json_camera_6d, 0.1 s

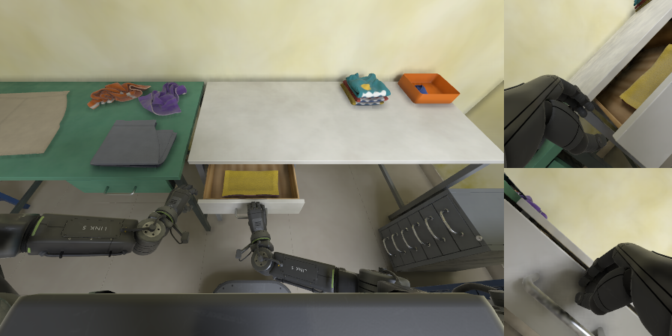R -4 159 719, -11 -17 98, -11 -98 -18, 6, tips 12 29 104, 17 49 105, 3 47 105, -10 50 102, -23 51 92. L -206 111 650, 10 18 98, -22 96 -15, 34, tips 12 -16 105, 17 -63 105, 3 -62 105, -10 -63 102, -24 -65 92. Base. Head 0 54. Camera 1410, 0 -58 -81
{"right": {"position": [-0.004, 0.159, 0.719], "rotation": [-0.988, 0.130, -0.086, -0.113, -0.977, -0.182], "gripper": 0.006, "thumb": [0.012, 0.029, 0.104], "index": [0.017, 0.049, 0.105], "middle": [0.003, 0.047, 0.105], "ring": [-0.010, 0.050, 0.102], "little": [-0.023, 0.051, 0.092]}, "left": {"position": [-0.206, 0.111, 0.650], "rotation": [0.970, 0.200, -0.138, -0.221, 0.963, -0.153], "gripper": 0.034, "thumb": [0.012, -0.016, 0.105], "index": [0.017, -0.063, 0.105], "middle": [0.003, -0.062, 0.105], "ring": [-0.010, -0.063, 0.102], "little": [-0.024, -0.065, 0.092]}, "base": [0.000, 0.000, 0.000], "head": [-0.002, 0.948]}

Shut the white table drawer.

{"right": {"position": [-0.003, 0.134, 0.737], "rotation": [-0.989, 0.120, -0.089, -0.102, -0.978, -0.183], "gripper": 0.011, "thumb": [0.012, 0.029, 0.104], "index": [0.017, 0.049, 0.105], "middle": [0.002, 0.056, 0.107], "ring": [-0.010, 0.051, 0.103], "little": [-0.023, 0.051, 0.092]}, "left": {"position": [-0.206, 0.110, 0.651], "rotation": [0.970, 0.200, -0.138, -0.221, 0.963, -0.154], "gripper": 0.034, "thumb": [0.012, -0.016, 0.105], "index": [0.017, -0.063, 0.105], "middle": [0.003, -0.062, 0.106], "ring": [-0.010, -0.063, 0.102], "little": [-0.023, -0.064, 0.092]}, "base": [0.000, 0.000, 0.000], "head": [-0.001, 0.948]}
